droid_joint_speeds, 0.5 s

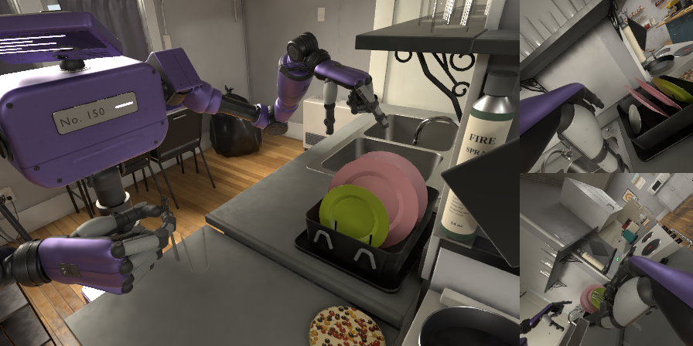R joints 40 63 -46 133 -143 12 -59, 640 -120 254, 1 100 -1, 100 -1 -1, 2, tips 29 61 196, 31 101 199, 12 79 110, -18 75 98, -39 74 89. L joints 41 51 4 121 50 -93 22, 751 569 253, 31 -2 -95, -95 0 -31, 122, tips 26 19 216, 26 -182 217, 11 -76 130, -17 -71 115, -37 -68 104. Torso joints 402. Camera 1188 -405 659, -59 65 -48, 76 65 -6

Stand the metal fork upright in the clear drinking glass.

[-0.19, -0.48, 0.22, 0.31, -0.31, 0.69, 0.05, 1.00, 0.000, 0.000, 0.000, 0.000, 0.000, 0.000, 0.000, 0.000, 0.000, 0.000, 0.000, 0.000, 0.000, 0.000, 0.000, 0.01, 0.00, -0.01, 0.00, -0.01, 0.00, 0.00, 0.28, 0.000, 0.000, 0.000, 0.000, 0.000, 0.000, 0.000, 0.000, 0.000, 0.000, 0.000, 0.000, 0.000, 0.000, 0.000, -0.001]
